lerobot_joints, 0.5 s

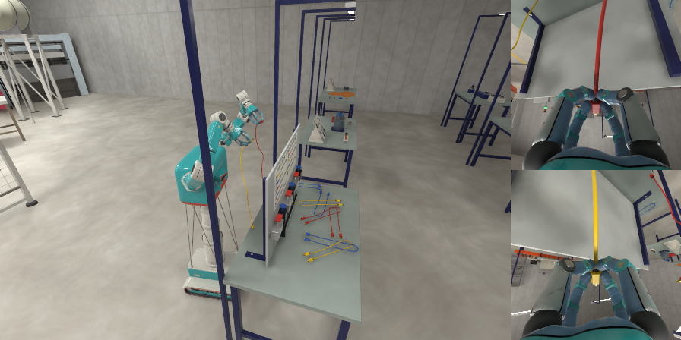R joints 122 70 -47 97 109 -100 -5, 373 -187 685, 61 33 -72, 11 87 49, 13, tips 0 -10 121, 9 0 121, 0 17 123, -17 0 123. L joints 121 71 -47 97 109 -100 -5, 376 195 681, 60 -32 -73, -12 87 -48, 13, tips 0 10 121, 10 0 121, 0 -17 122, -17 0 122. Torso joints 481. Base. Camera 678 -1464 1230, -17 86 -48, 98 19 -2
{"right_j1.pos": 122.5, "right_j2.pos": 70.0, "right_j3.pos": -47.3, "right_j4.pos": 97.2, "right_j5.pos": 108.9, "right_j6.pos": -99.6, "right_j7.pos": -5.0, "right_grip.pos": 10, "right_thumb_x.pos": 0.0, "right_thumb_y.pos": -9.6, "right_thumb_z.pos": 121.2, "right_index_x.pos": 9.2, "right_index_y.pos": 0.0, "right_index_z.pos": 120.8, "right_middle_x.pos": 0.0, "right_middle_y.pos": 16.8, "right_middle_z.pos": 122.5, "right_ring_x.pos": -16.9, "right_ring_y.pos": 0.0, "right_ring_z.pos": 122.5, "left_j1.pos": 121.3, "left_j2.pos": 70.9, "left_j3.pos": -46.8, "left_j4.pos": 97.5, "left_j5.pos": 108.8, "left_j6.pos": -99.9, "left_j7.pos": -5.5, "left_grip.pos": 11, "left_thumb_x.pos": 0.0, "left_thumb_y.pos": 10.1, "left_thumb_z.pos": 121.1, "left_index_x.pos": 9.6, "left_index_y.pos": 0.0, "left_index_z.pos": 121.3, "left_middle_x.pos": 0.0, "left_middle_y.pos": -16.6, "left_middle_z.pos": 122.4, "left_ring_x.pos": -17.1, "left_ring_y.pos": 0.0, "left_ring_z.pos": 122.5, "t1.pos": 481.4, "forward.pos": 0.0, "left.pos": 0.0, "turn_left.pos": 0.0}

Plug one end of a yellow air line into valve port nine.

{"right_j1.pos": 122.5, "right_j2.pos": 70.0, "right_j3.pos": -47.3, "right_j4.pos": 97.2, "right_j5.pos": 108.9, "right_j6.pos": -99.6, "right_j7.pos": -5.0, "right_grip.pos": 0, "right_thumb_x.pos": 0.0, "right_thumb_y.pos": 9.4, "right_thumb_z.pos": 108.2, "right_index_x.pos": -16.8, "right_index_y.pos": 0.0, "right_index_z.pos": 100.8, "right_middle_x.pos": 0.0, "right_middle_y.pos": -14.3, "right_middle_z.pos": 100.5, "right_ring_x.pos": 14.1, "right_ring_y.pos": 0.0, "right_ring_z.pos": 100.5, "left_j1.pos": 121.3, "left_j2.pos": 70.9, "left_j3.pos": -46.8, "left_j4.pos": 97.5, "left_j5.pos": 108.8, "left_j6.pos": -100.0, "left_j7.pos": -5.5, "left_grip.pos": 0, "left_thumb_x.pos": 0.0, "left_thumb_y.pos": -8.4, "left_thumb_z.pos": 108.7, "left_index_x.pos": -18.5, "left_index_y.pos": 0.0, "left_index_z.pos": 100.1, "left_middle_x.pos": 0.0, "left_middle_y.pos": 14.4, "left_middle_z.pos": 101.2, "left_ring_x.pos": 14.1, "left_ring_y.pos": 0.0, "left_ring_z.pos": 101.2, "t1.pos": 481.4, "forward.pos": -0.1, "left.pos": 0.0, "turn_left.pos": 0.0}
